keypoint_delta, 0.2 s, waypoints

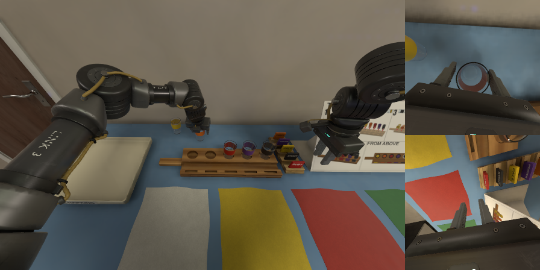R 401 364 282, 18 98 0, 1 0 100, 28. L -12 476 541, 9 91 41, 98 0 -22, 72. Base. Head 0 43. Camera 1347, 0 68 73, 100 0 0

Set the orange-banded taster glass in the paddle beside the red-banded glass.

R500500500 L500500500494501502508501499 B500500500 E499500
